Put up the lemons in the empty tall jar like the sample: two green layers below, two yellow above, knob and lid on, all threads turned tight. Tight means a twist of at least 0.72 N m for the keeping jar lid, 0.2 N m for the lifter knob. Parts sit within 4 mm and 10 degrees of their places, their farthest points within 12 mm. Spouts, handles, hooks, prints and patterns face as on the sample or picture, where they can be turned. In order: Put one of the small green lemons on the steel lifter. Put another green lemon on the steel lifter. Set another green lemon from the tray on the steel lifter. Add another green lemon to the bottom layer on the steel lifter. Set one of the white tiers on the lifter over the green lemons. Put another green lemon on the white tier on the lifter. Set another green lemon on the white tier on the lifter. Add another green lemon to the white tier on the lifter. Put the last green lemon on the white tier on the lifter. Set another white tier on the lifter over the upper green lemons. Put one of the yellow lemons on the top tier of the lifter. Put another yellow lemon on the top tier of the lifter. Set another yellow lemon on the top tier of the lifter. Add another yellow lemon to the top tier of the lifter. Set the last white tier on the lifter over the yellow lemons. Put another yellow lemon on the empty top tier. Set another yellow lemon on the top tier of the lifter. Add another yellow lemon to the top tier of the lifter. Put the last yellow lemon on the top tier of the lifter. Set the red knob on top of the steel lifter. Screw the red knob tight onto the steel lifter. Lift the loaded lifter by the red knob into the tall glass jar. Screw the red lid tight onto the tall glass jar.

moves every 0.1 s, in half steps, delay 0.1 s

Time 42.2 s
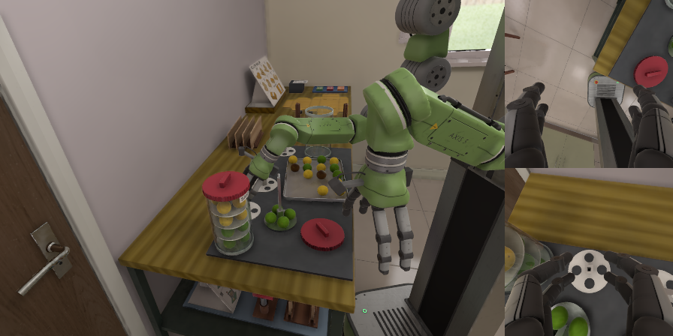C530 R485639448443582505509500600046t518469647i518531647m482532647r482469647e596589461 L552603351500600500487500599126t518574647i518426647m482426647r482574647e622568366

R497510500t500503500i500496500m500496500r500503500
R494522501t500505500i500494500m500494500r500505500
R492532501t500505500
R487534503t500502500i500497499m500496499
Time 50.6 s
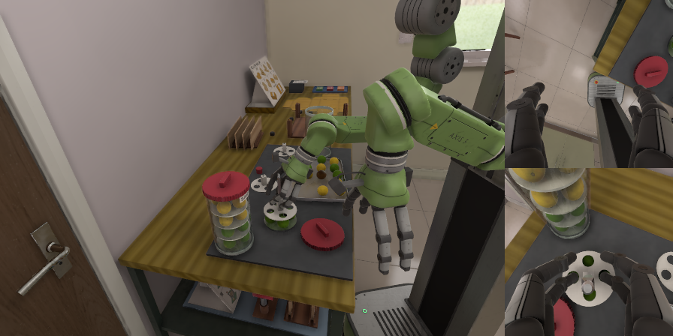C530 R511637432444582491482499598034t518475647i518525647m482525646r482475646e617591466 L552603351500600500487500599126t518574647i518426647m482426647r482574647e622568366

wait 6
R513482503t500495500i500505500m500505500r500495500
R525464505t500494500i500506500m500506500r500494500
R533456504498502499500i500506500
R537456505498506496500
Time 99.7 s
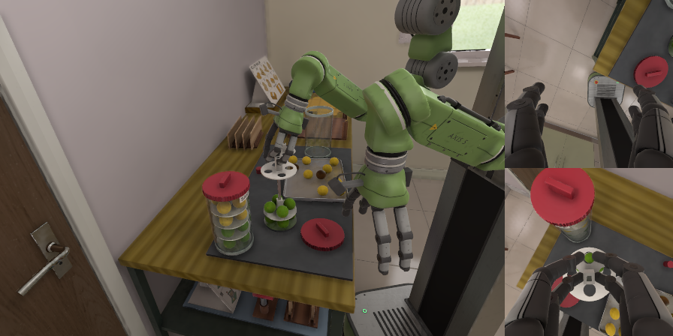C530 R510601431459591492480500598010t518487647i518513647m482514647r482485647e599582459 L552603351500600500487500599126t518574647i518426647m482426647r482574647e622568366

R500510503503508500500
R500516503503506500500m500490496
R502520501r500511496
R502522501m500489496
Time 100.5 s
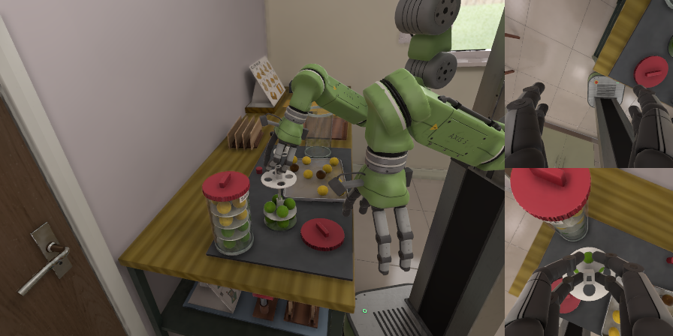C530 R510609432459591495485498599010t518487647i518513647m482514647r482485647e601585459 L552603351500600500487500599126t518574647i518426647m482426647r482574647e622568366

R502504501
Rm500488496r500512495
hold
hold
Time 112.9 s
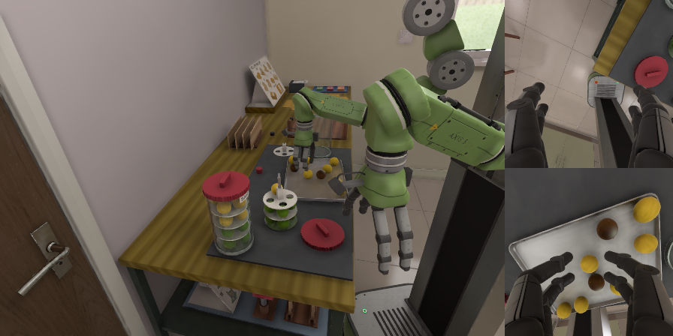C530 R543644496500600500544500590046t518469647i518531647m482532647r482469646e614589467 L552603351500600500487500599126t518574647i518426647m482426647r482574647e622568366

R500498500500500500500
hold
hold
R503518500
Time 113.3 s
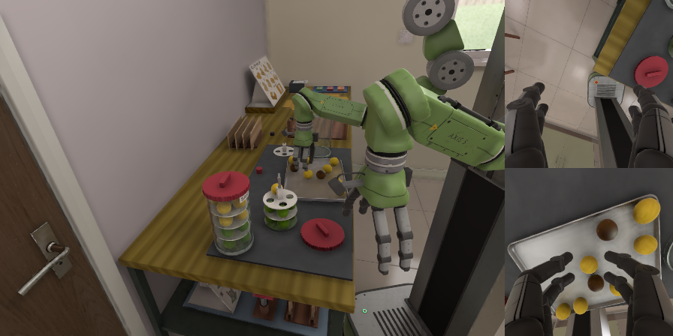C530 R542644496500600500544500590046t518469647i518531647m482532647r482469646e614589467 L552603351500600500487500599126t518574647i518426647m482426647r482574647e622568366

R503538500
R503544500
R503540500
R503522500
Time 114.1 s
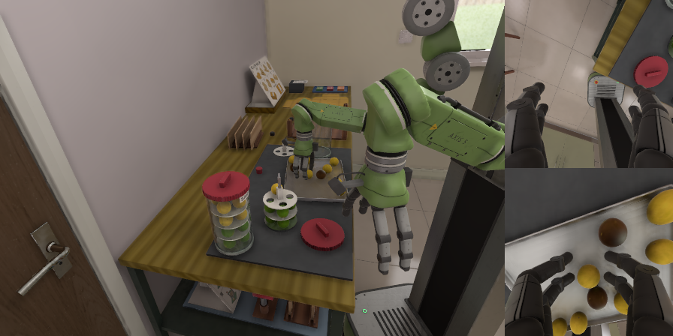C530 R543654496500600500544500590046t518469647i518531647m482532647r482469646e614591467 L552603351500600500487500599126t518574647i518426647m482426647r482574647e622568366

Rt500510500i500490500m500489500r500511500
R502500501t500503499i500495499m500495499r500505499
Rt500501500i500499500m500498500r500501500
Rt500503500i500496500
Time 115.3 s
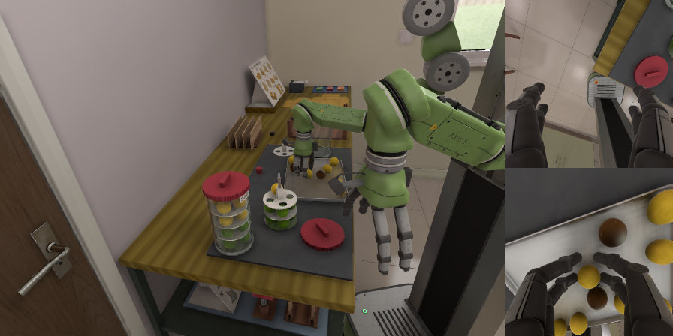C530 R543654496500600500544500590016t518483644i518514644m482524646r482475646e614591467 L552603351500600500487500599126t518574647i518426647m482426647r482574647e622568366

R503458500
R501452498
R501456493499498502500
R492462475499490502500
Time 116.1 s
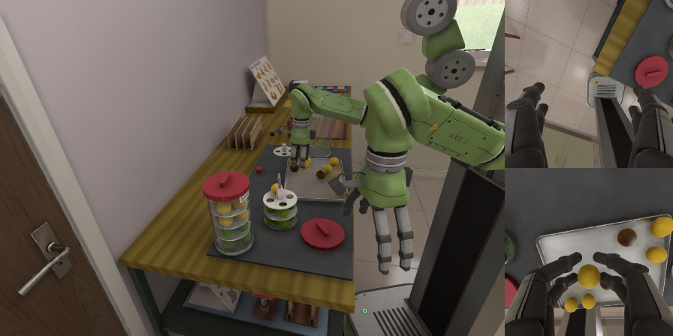C530 R535638486495600498526503596015t518483644i518514644m482524646r482475646e612588467 L552603351500600500487500599126t518574647i518426647m482426647r482574647e622568366

R397476448499456510500
R397472448501460511500
R401468444501464511500
R412460434501468508500
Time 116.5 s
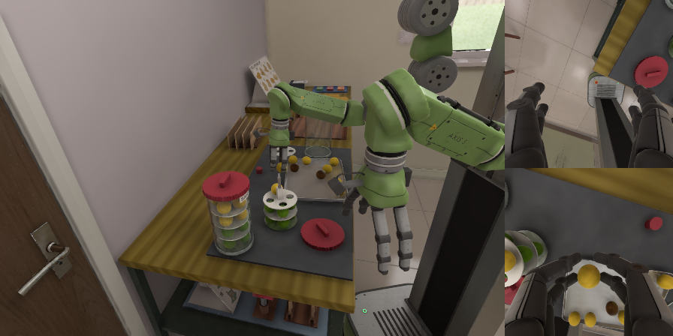C530 R512632474489599497495502600015t518483644i518514644m482524646r482475646e596585468 L552603351500600500487500599126t518574647i518426647m482426647r482574647e622568366

R426454423502474507500
R446448411502482504500
R465446401502490501500
R489450395
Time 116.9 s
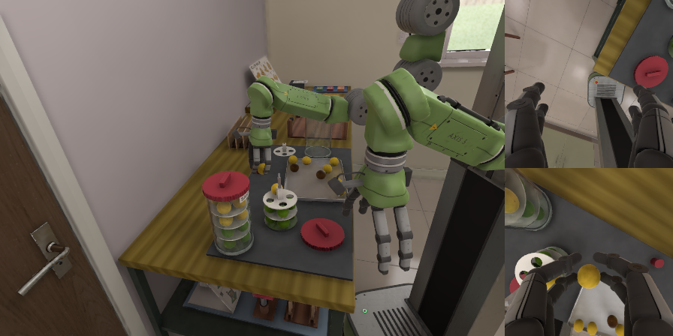C530 R497622456487599497478500597015t518483644i518514644m482524646r482475646e581579464 L552603351500600500487500599126t518574647i518426647m482426647r482574647e622568366

R507460394501502498500
R520480407501506496500
R526500425500508497500
R524528455
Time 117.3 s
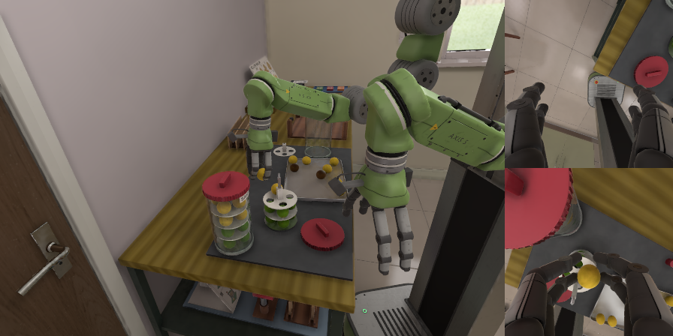C530 R498616434489599499480499598015t518483644i518514644m482524646r482475646e577574456 L552603351500600500487500599126t518574647i518426647m482426647r482574647e622568366

R515544482498502499500
R508550496
R506550502
R506546502
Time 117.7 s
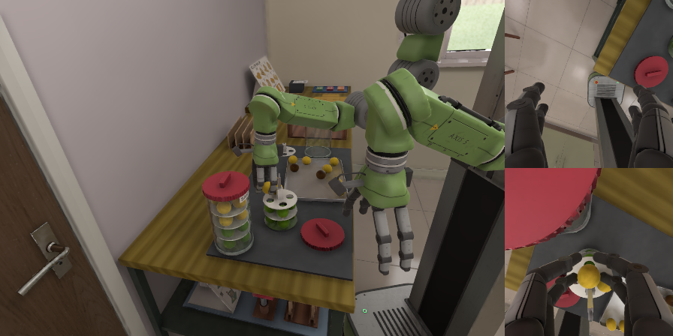C530 R501626430490599498481500598015t518483644i518514644m482524646r482475646e580578454 L552603351500600500487500599126t518574647i518426647m482426647r482574647e622568366

R506538502
R504520501
hold
hold
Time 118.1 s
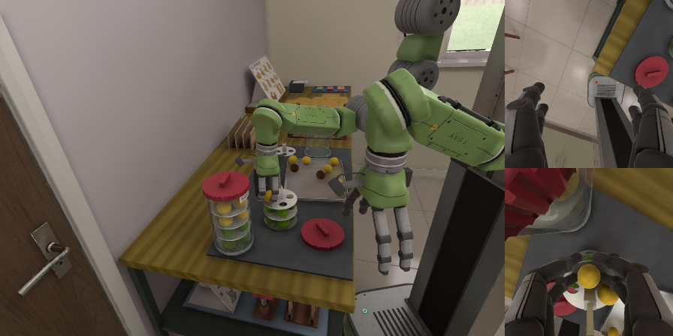C530 R502633430490599498481500598015t518483644i518514644m482524646r482475646e581581454 L552603351500600500487500599126t518574647i518426647m482426647r482574647e622568366

hold
hold
Rt500499501i500502501m500491498r500509498
Rt500494501i500508502m500498499r500503499
Rt500488502i500515503m500505500r500496500
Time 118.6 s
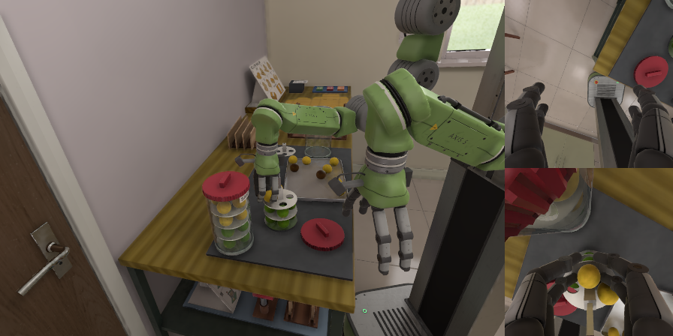C530 R502632430490599498481500598017t518482645i518515644m482524646r482475646e581581454 L552603351500600500487500599126t518574647i518426647m482426647r482574647e622568366

Rt500487501i500515502m500507500r500494500
Rm500507500r500493500
Rr500496500
Rm500502500
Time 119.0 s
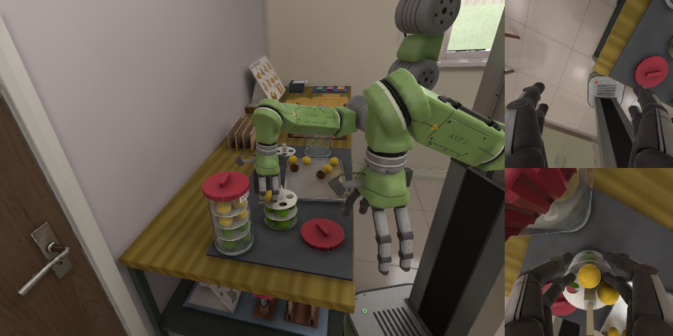C530 R502632430490599498481500598045t518469646i518530646m482530646r482469646e581581454 L552603351500600500487500599126t518574647i518426647m482426647r482574647e622568366

hold
R502488501
R500468500
R497450500
R498444499
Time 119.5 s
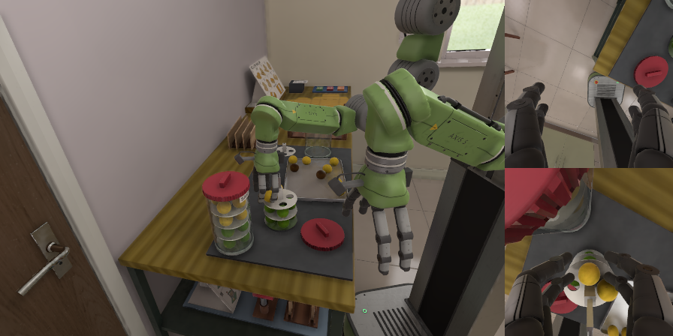C530 R502629430489599498481500598046t518468646i518531646m482532646r482469646e581580454 L552603351500600500487500599126t518574647i518426647m482426647r482574647e622568366

R499454510498506499500e489488501
R498474527496516499500e494498511
R501488555494532498500e502504523
R508500585491550495500e510510535
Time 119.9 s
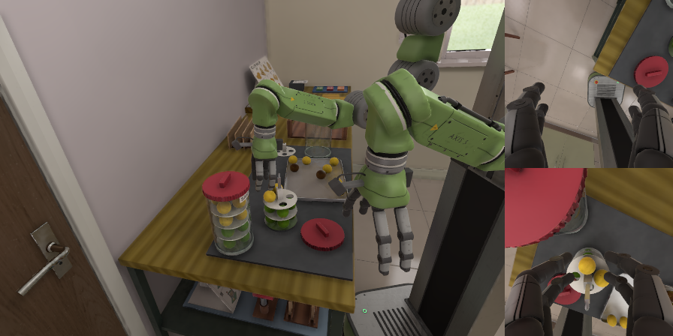C530 R501620432489599497487502599046t518468646i518531646m482532646r482469646e579578455 L552603351500600500487500599126t518574647i518426647m482426647r482574647e622568366

R518508603488564495500e519516542
R529516605489572494500
R543522598491576492500
R554528589492576491500
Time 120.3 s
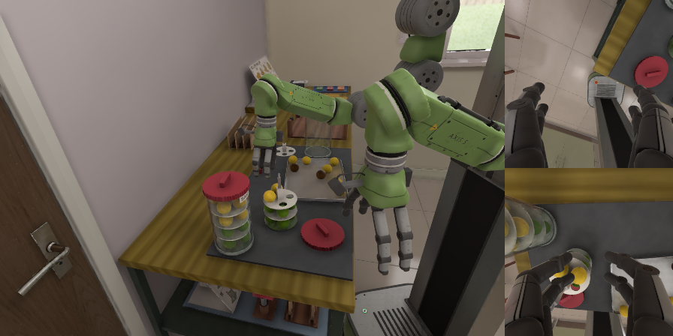C530 R504622453491599493532509594046t518468646i518531646m482532646r482469646e584581463 L552603351500600500487500599126t518574647i518426647m482426647r482574647e622568366

R566534581495574491500
R576536574498574490500
R586536572501574490500
R593536570502574491500
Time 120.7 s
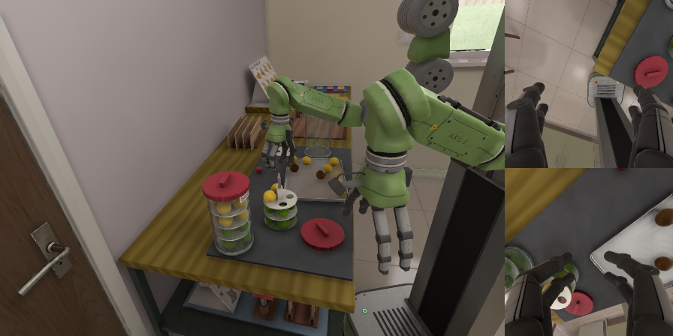C530 R518629471493599492579510561047t518468646i518531646m482532646r482469646e596587468 L552603351500600500487500599126t518574647i518426647m482426647r482574647e622568366

R600536568502570491500
R602534564502564491500
R604532563504560493500
R604528563505558494500
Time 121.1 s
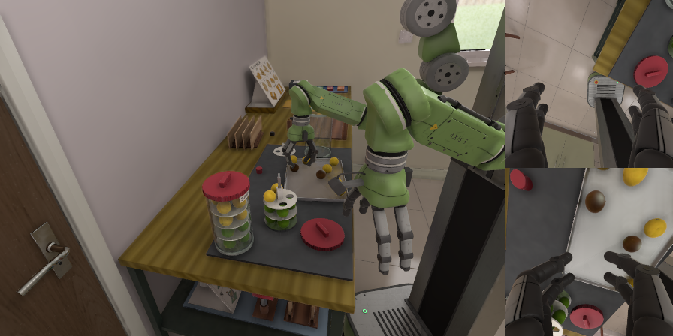C530 R539636486496600496599505512047t518468646i518531646m482532646r482469646e614592467 L552603351500600500487500599126t518574647i518426647m482426647r482574647e622568366

R604526563505554494500
R598522563502550494500
R582518555502540494500
R558518540504528495500
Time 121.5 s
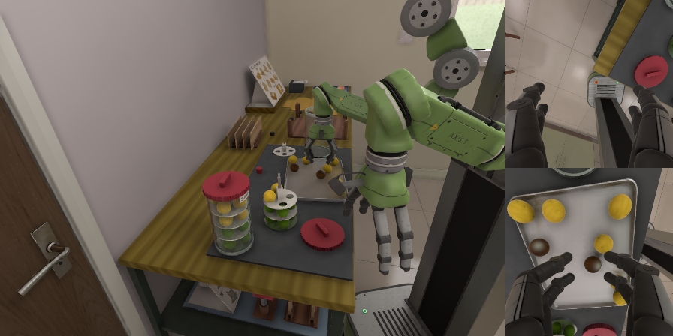C530 R561642500498600498595502470047t518468646i518531646m482532646r482469646e626593460 L552603351500600500487500599126t518574647i518426647m482426647r482574647e622568366

R532514524503518497500
R512506510
R503500503
hold
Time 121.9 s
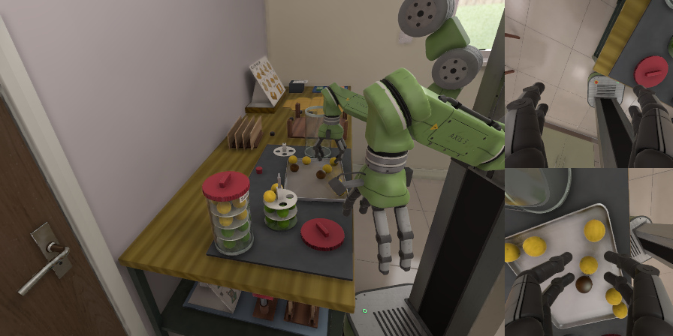C530 R570645506499600499590500456047t518468646i518531646m482532646r482469646e628593457 L552603351500600500487500599126t518574647i518426647m482426647r482574647e622568366

hold
R502518501
R500538500
R500544500
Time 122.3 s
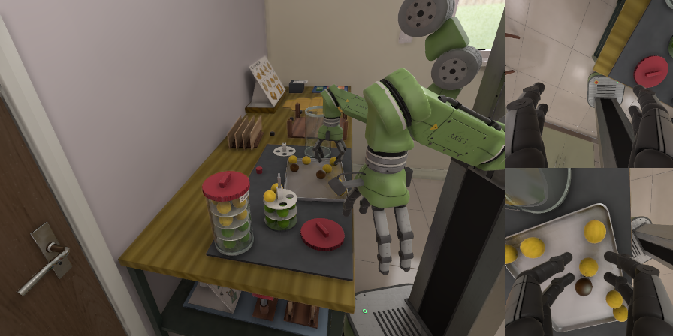C530 R569647506500600500590500456047t518468646i518531646m482532646r482469646e628593457 L552603351500600500487500599126t518574647i518426647m482426647r482574647e622568366

R500540500
R502524501
hold
hold
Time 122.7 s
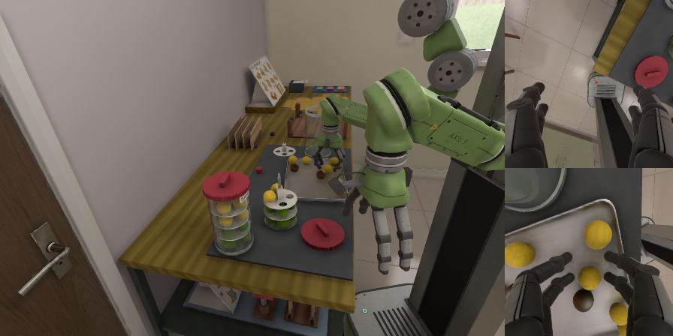C530 R569654506500600500590500456047t518468646i518531646m482532646r482469646e628595457 L552603351500600500487500599126t518574647i518426647m482426647r482574647e622568366

hold
R501500498t500505500i500495500m500495500r500505500
Rt500510500i500490500m500489500r500511500
Rt500502500i500496500m500496500r500504500
R502500501t500505499i500491498m500491498r500509498
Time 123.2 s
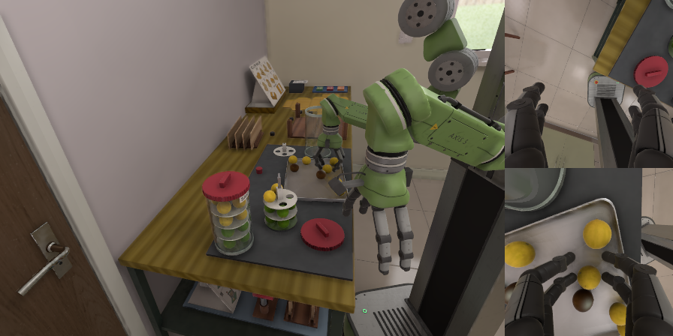C530 R569654506500600500590500456035t518475646i518525646m482526647r482474646e628595457 L552603351500600500487500599126t518574647i518426647m482426647r482574647e622568366

Rt500505498i500491497m500490497r500509497
Rr500510498
Ri500495499m500490498
Rt500502500r500509498
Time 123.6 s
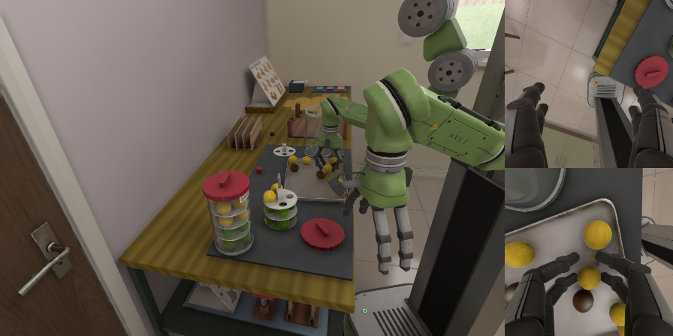C530 R569655506500600500590500456021t518480644i518516644m482525646r482475646e628595457 L552603351500600500487500599126t518574647i518426647m482426647r482574647e622568366

hold
hold
R503496500
R503490500
R501474498
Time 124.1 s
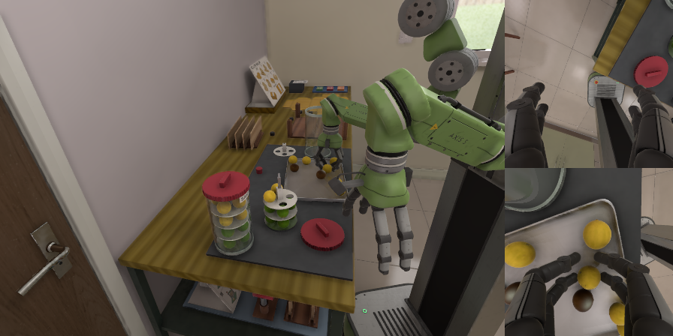C530 R569654506500600500590500456018t518481645i518515644m482524646r482475646e628595457 L552603351500600500487500599126t518574647i518426647m482426647r482574647e622568366

R501458498
R500448497500502500500
R496448492500506500500
R486454470499514502500
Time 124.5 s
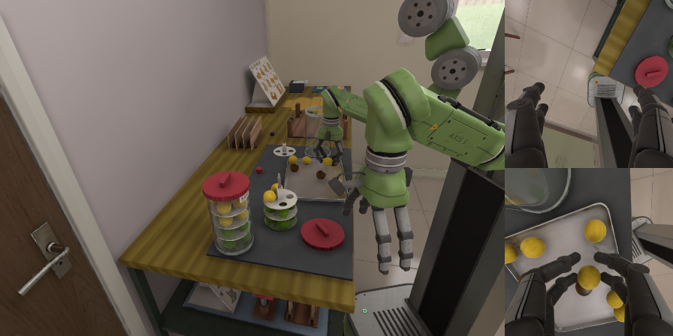C530 R569645506500600500589500455018t518481645i518515644m482524646r482475646e628593457 L552603351500600500487500599126t518574647i518426647m482426647r482574647e622568366

R471462444500522503500
R459468424499528504500
R452472411496532505500
R448474402496536505500
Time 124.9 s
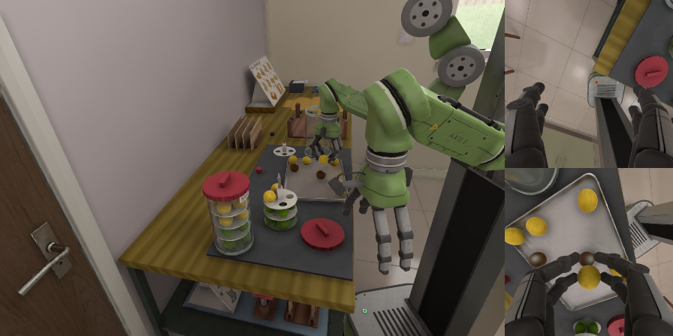C530 R562637493497600500580502440018t518481645i518515644m482524646r482475646e630592459 L552603351500600500487500599126t518574647i518426647m482426647r482574647e622568366

R448474400496536505500
R447470401496536505500
R447468401493536505500
R448468400493536505500
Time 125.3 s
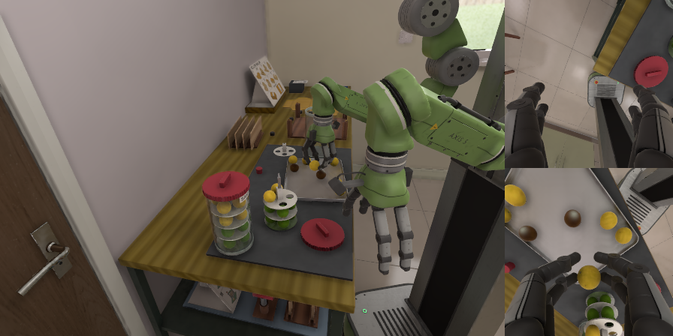C530 R550631471494600500561504421018t518481645i518515644m482524646r482475646e627594465 L552603351500600500487500599126t518574647i518426647m482426647r482574647e622568366

R448466400493536505500e442494501
R448466400493536505500
R450466404493536505500
R454474415493532505500
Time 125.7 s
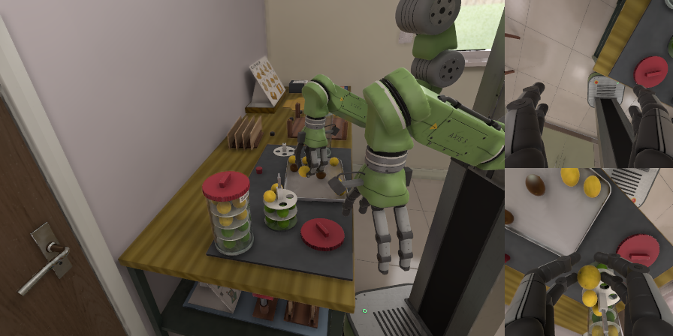C530 R538624449491600499537502407018t518481645i518515644m482524646r482475646e615593465 L552603351500600500487500599126t518574647i518426647m482426647r482574647e622568366

R460484430495526503500
R472504456496518502500
R481524479497510503500
R486538491
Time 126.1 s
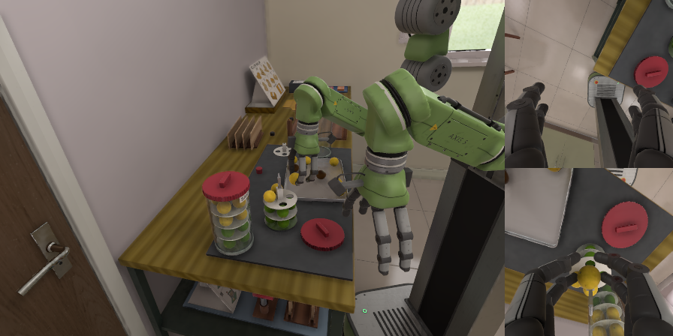C530 R530623436489599499520501402018t518481645i518515644m482524646r482475646e603593461 L552603351500600500487500599126t518574647i518426647m482426647r482574647e622568366

R487542497
R490540499
R492534501
R496520499
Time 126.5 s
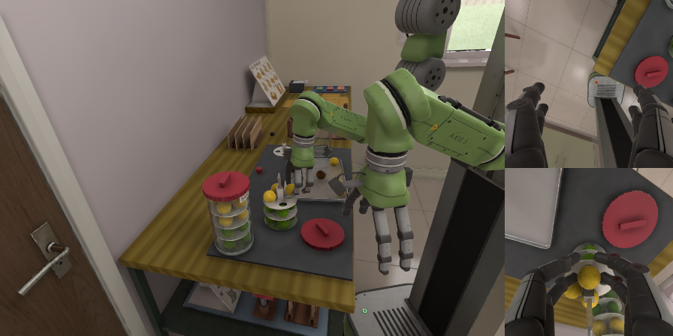C530 R527632435488599498519500402018t518481645i518515644m482524646r482475646e603597460 L552603351500600500487500599126t518574647i518426647m482426647r482574647e622568366

R500506500
hold
hold
hold
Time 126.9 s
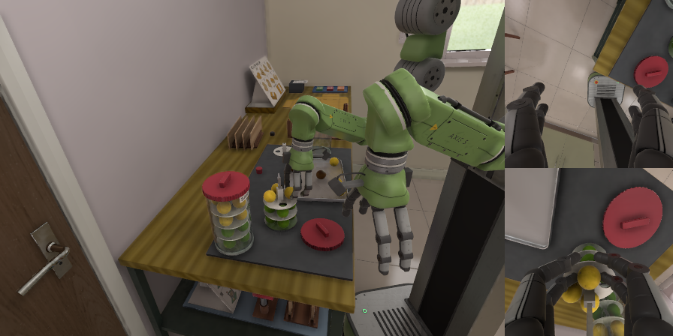C530 R527634435488599498519500402018t518481645i518515644m482524646r482475646e603597460 L552603351500600500487500599126t518574647i518426647m482426647r482574647e622568366

hold
R503500503
hold
hold
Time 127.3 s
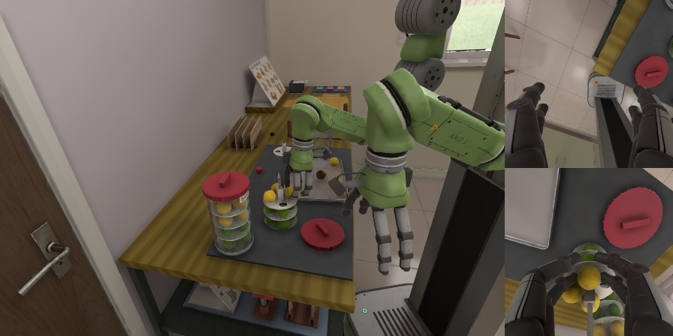C530 R527634435488599498519500402018t518481645i518515644m482524646r482475646e603597461 L552603351500600500487500599126t518574647i518426647m482426647r482574647e622568366

hold
Rt500499501i500501501m500492498r500508498
Rt500494501i500507502m500498499r500502499
Rt500490502i500513502m500504500r500496500
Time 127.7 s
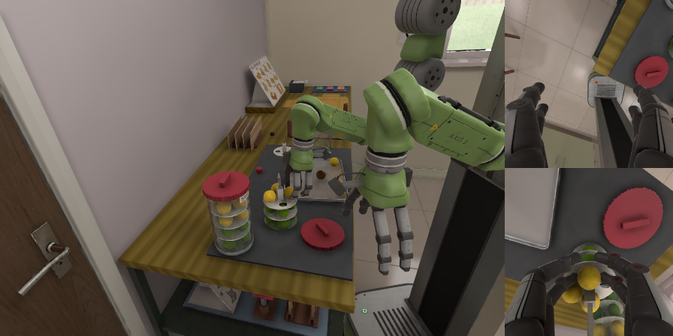C530 R527634435488599498519500402020t518480645i518516644m482524646r482475646e603597461 L552603351500600500487500599126t518574647i518426647m482426647r482574647e622568366

Rt500489501i500514502m500506500r500494500
Rm500507500r500493501
Rm500504500r500496500
Rr500498500
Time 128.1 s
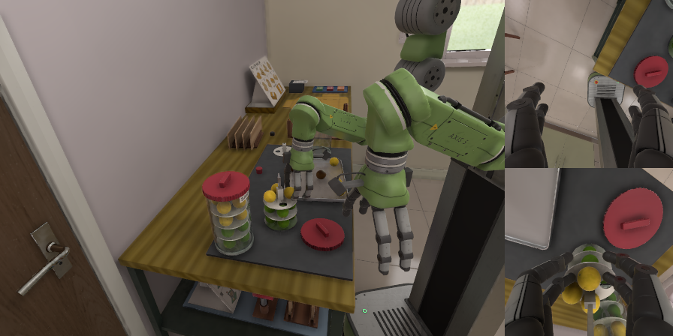C530 R527634435488599498519500402044t518469646i518529647m482531646r482470647e603597461 L552603351500600500487500599126t518574647i518426647m482426647r482574647e622568366

hold
R504488501i500501500
R512468502
R516452503
R517444504
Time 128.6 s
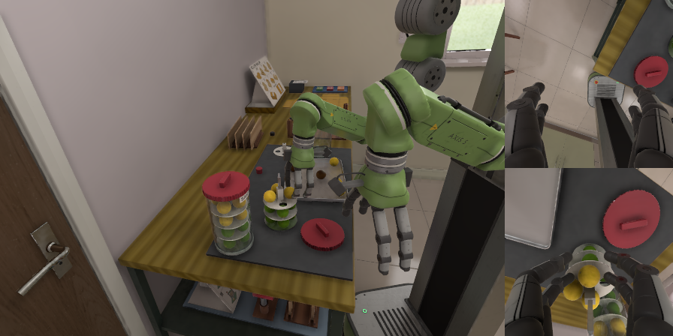C530 R528631435488599498519500402046t518469646i518531647m482531646r482469646e603597461 L552603351500600500487500599126t518574647i518426647m482426647r482574647e622568366

R518452513498508499500
R517470530497518497500
R518494557498530496500
R523514584497544495500
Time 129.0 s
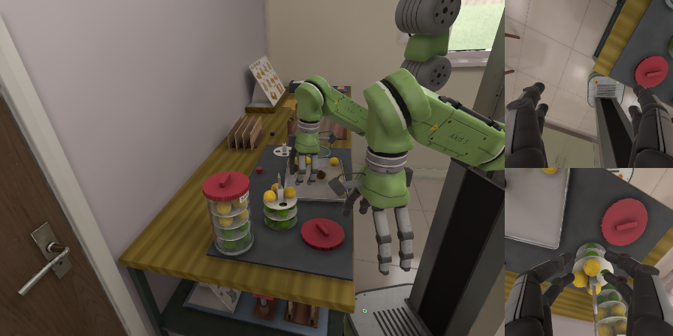C530 R531621438488599497513499401047t518469646i518531647m482531646r482469646e604594461 L552603351500600500487500599126t518574647i518426647m482426647r482574647e622568366

R527526605495554493500
R527532614497558495500
R528534617497560495500
R528534617498560493500
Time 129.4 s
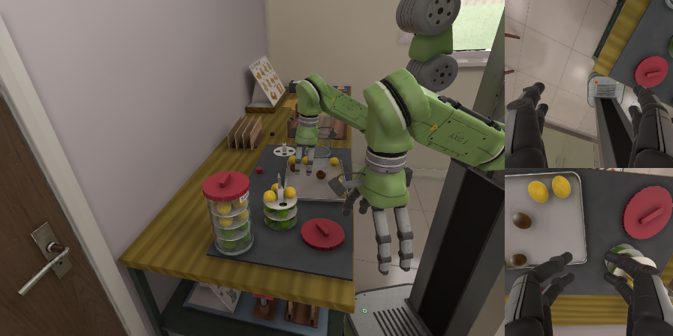C530 R536626460491600498475496403047t518469646i518531647m482531646r482469646e612596465 L552603351500600500487500599126t518574647i518426647m482426647r482574647e622568366

R528532617499560494500
R529532618499560494500
R529530618499560494500
R528528620502560494500
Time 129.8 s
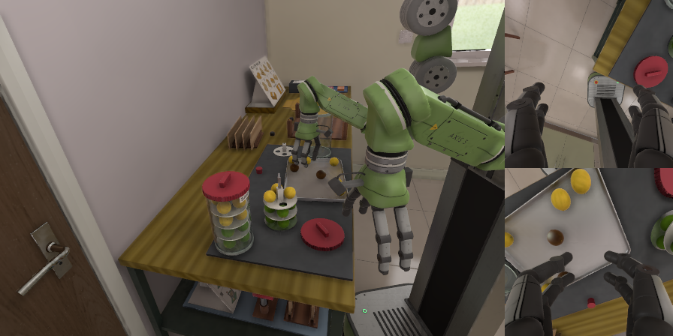C530 R543633485495600498435495424047t518469646i518531647m482531646r482469646e615599467 L552603351500600500487500599126t518574647i518426647m482426647r482574647e622568366

R528528617502558494500
R527528611502558494500
R524530590504548495500
R517530558503534497500
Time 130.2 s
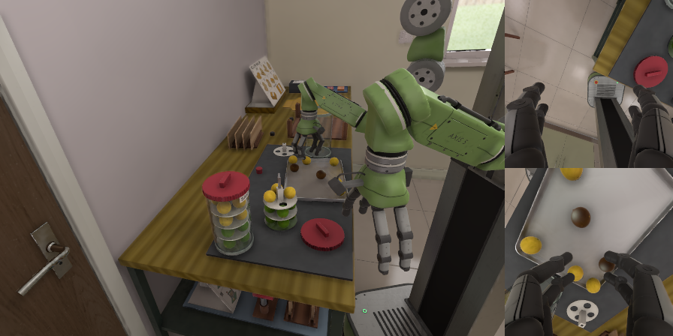C530 R549639510499600499408498460047t518469646i518531647m482531646r482469646e611599470 L552603351500600500487500599126t518574647i518426647m482426647r482574647e622568366

R508522530501520498500
R504510511
Re507482495
hold
